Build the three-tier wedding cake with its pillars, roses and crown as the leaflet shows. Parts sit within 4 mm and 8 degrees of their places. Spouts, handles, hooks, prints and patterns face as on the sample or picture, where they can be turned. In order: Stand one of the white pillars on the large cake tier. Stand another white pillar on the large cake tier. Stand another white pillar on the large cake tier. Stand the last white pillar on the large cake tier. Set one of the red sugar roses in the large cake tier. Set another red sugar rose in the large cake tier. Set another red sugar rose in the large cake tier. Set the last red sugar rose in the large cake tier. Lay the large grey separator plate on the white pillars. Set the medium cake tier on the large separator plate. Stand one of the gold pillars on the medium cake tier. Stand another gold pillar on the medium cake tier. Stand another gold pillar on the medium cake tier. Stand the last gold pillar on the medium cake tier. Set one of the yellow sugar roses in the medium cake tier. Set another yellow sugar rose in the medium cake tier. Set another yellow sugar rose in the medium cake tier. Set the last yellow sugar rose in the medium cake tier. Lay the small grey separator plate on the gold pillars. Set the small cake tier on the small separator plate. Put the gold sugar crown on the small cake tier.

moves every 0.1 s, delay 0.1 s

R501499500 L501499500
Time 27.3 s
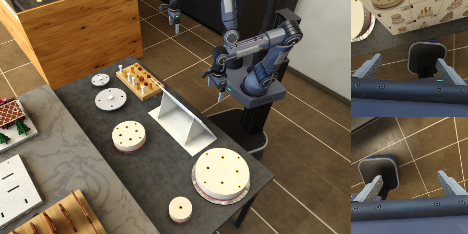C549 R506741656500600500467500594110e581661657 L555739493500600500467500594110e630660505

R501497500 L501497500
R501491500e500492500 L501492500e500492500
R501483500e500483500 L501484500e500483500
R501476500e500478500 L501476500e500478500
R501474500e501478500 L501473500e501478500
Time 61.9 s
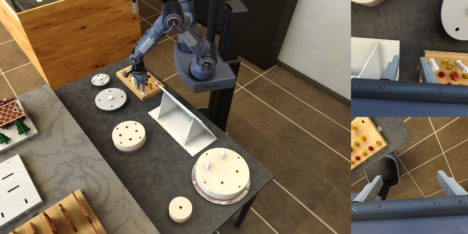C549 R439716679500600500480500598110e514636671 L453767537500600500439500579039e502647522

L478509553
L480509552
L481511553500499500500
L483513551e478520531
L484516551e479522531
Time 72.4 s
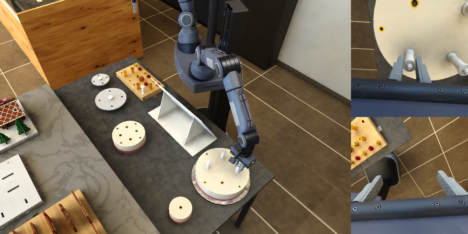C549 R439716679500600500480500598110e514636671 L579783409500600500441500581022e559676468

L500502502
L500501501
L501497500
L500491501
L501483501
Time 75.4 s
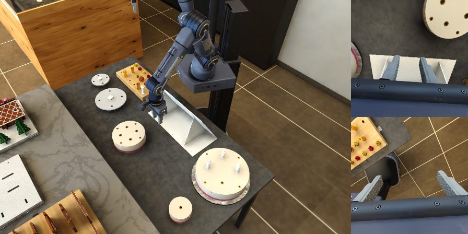C549 R439716679500600500480500598110e514636671 L479760470500600500440500580039e525645500

L473503549
L476504549
L477505551501499500500
L479506552
L482506553
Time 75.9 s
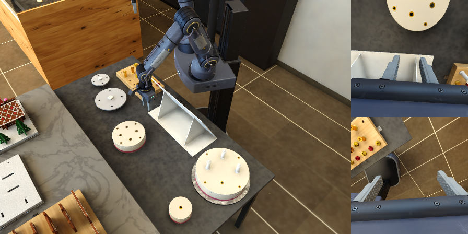C549 R439716679500600500480500598110e514636671 L465762496500600500439500580039e516645507

L484507553
L485508554
L488509553
L490509554
L491511554
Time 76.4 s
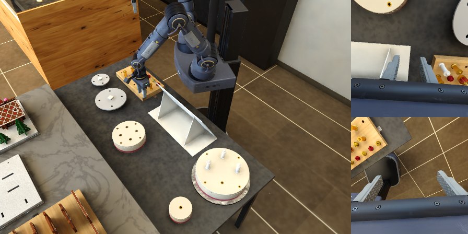C549 R439716679500600500480500598110e514636671 L457767525500600500439500579039e504646519

L492512553
L494515553500499500500
L496518551
L498524547
L499529537
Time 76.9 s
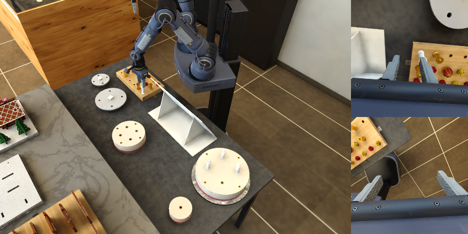C549 R439716679500600500480500598110e514636671 L454775553500600500438501579039e493650537

L500533522
L500533507
L501528500
L501520499
L501510499
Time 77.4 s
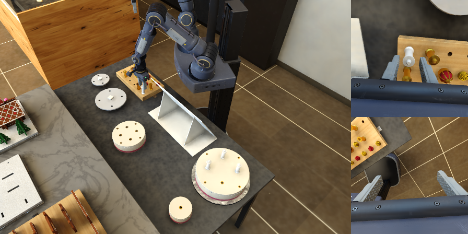C549 R439716679500600500480500598110e514636671 L453791564501600500438500579039e482661549

hold
hold
hold
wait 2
L502499498
hold
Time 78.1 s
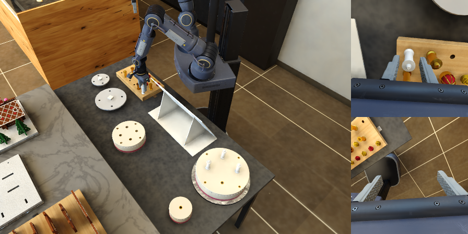C549 R439716680500600500480500598110e514636671 L453794564500600500438500579039e481663549

hold
hold
L501500500500500500461
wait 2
L501499499
hold
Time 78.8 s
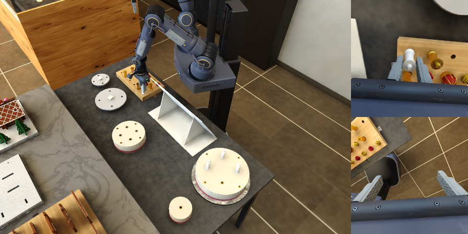C549 R439716680500600500480500598110e514636671 L454794564500600500438500579023e481663549

hold
L501495499
L501487500
L501478500
L500471500e516482489
L501465496
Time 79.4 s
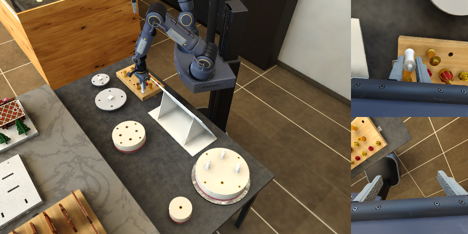C549 R439716680500600500480500598110e514636671 L453789564500600500438500579022e484660548

L502459490
L503456480
L505458467
L507465456
L508471449500501500500
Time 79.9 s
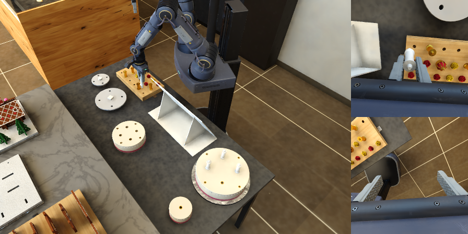C549 R439716680500600500480500598110e514637671 L454768556500600500438500579022e497647536

L509477447
L511482446
L513485446
L514487444
L516489444
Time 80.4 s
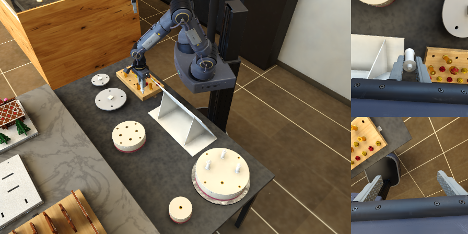C549 R439716679500600500480500598110e514637671 L458756528500600500439500579022e512641520

L517491444
L519493445
L521494446
L523495446
L524497448
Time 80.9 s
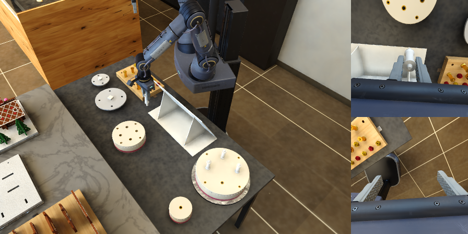C549 R439716679500600500480500598110e514637671 L466752498500600501439500579022e523640510

L526498449
L528498449500501500500
L529499450
L531501451
L533502452499500500500
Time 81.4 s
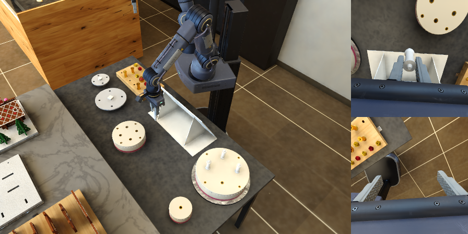C549 R439716679500600500480500598110e514637671 L479751470500600501440499580022e529642504

L535503453
L536503456
L537503456
L539504457
L540506459500501500500
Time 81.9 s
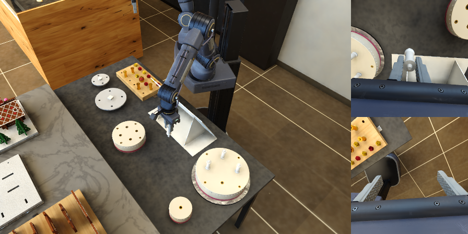C549 R439716679500600500480500598110e514637671 L497753444500600500440500580022e531646496

L542507460
L542507462
L545507462
L545508465
L545510466
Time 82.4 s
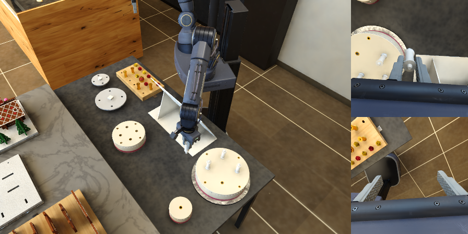C549 R439716679500600500480500598110e514637671 L519757422500600501441499580022e534654485

L547512467
L547513469499501500500
L547514471
L546516473
L545520475
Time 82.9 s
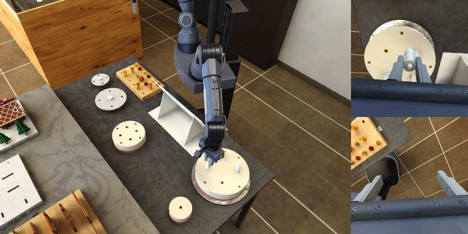C549 R439716679500600500480500598110e514637671 L542764404500600501441499581022e541668472

L537522480
L524520488
L510513496
L503505500
hold
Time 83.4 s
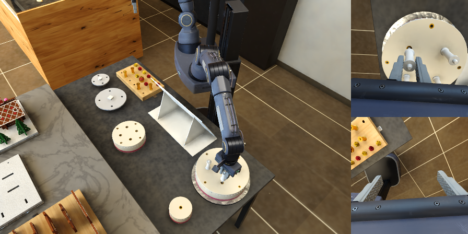C549 R439716679500600500480500598110e514637671 L558774394500600500441499581022e548682464

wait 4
L500498502
hold
hold
L501499502
hold
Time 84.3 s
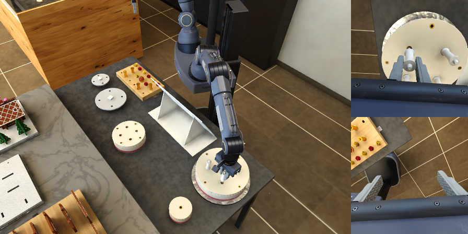C549 R439716679500600500480500598110e514637671 L558774395500600500441500581022e548682465

L501501501
L501504501
L501509502
L501512502
L501514501
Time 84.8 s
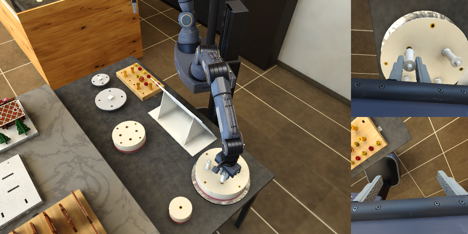C549 R439716679500600500480500598110e514637671 L558777395500600500441500581022e548682464

L500516501
L500517501
L500516501
L500512501
hold
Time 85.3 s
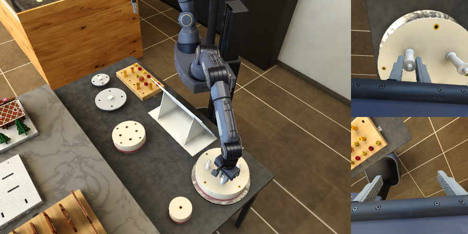C549 R439716679500600500480500598110e514637671 L558783395500600500441500581022e548686463

hold
L501504502500500500513
L501503502500500500517
L501502502
hold
hold
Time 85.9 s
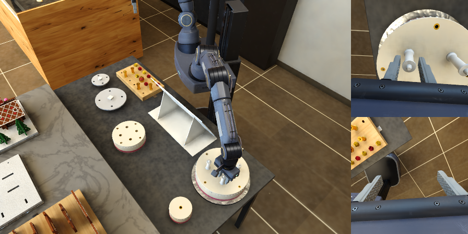C549 R439716679500600500480500598110e514637671 L558784395500600500441500581039e548687463

L500497501
L500491501
L500483501
L500474501
L499468502
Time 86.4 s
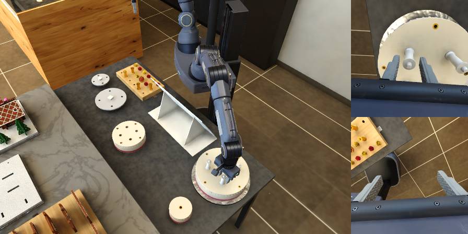C549 R439716679500600500480500598110e514637671 L558781395500600500441500581039e548685463

L490469510
L479473519500499500500
L468479528500498500500
L462482534
L459486537501498500500
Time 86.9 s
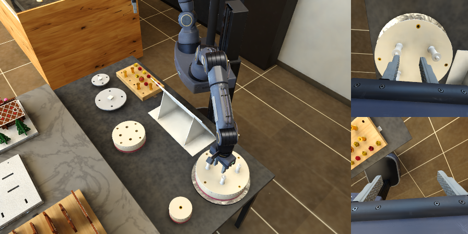C549 R439716679500600500480500598110e514637671 L550767402500600500440500580039e544670471

L461488538
L461490539500498500500
L461491540
L462493540501498500500
L462494541501498501500
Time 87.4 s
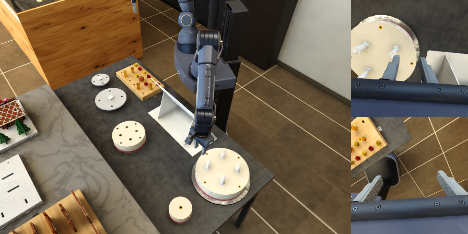C549 R439716679500600500480500598110e514637671 L529761423500600499438501578039e537654484

L464494541
L464494543500499500500
L464495544500498500500
L465496544
L467497544501498500500
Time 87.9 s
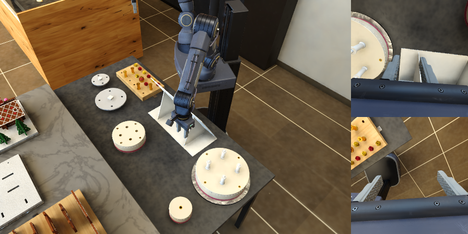C549 R439716679500600500480500598110e514637671 L509758446500600499435500576039e535645496

L467497544501498500500
L467498546500498500500
L469498546500498500500
L471499546
L470499548501498501500
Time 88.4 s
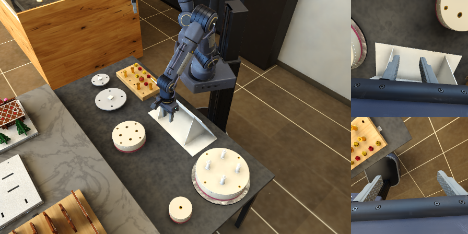C549 R439716679500600500480500598110e514637671 L492757470500600499433501574039e533641504

L471500548
L472500548500498500500
L473500550500498500500
L474501551
L476502550501498500500
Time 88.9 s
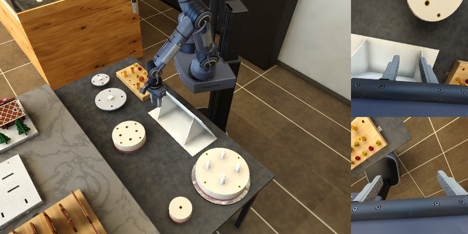C549 R439716679500600500480500598110e514637671 L477757496500600500430500572039e527639510

L477502550501498500500
L478502550500498501500
L478503551500498501500
L479504552
L480504552501498500500
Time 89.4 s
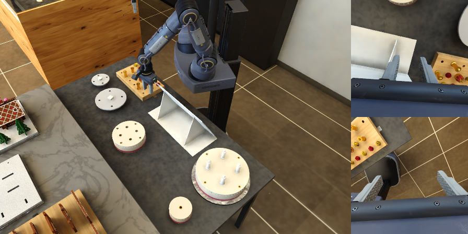C549 R439716679500600500480500598110e514637671 L465759523500600500428500569039e516640519

L482505553
L483505552500498500500
L484506553500498501500
L484507553500498501500
L485508553
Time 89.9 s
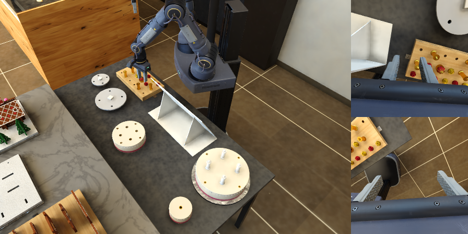C549 R439716679500600500480500598110e514637671 L456761552500600499426501567039e504643534

L486508553501498500500
L488509553e481514530
L489511553
L490513551500498501500
L491514552
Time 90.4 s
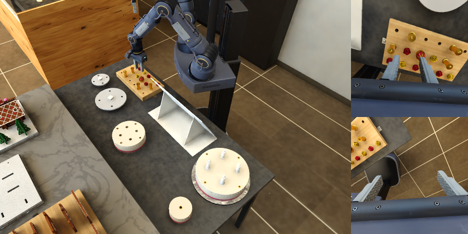C549 R439716680500600500480500598110e514636671 L449767581500600500424500565039e494650552

L492516552501498500500
L493518551501498500500
L494521549
L495525548500499501500
L496532543
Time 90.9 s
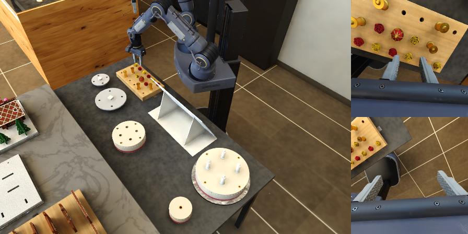C549 R439716680500600500480500598110e514636671 L445776609501600500422501562039e488663573

L497537536501499501500
L498539523
L499537511501499500500
L500530503
L500521499
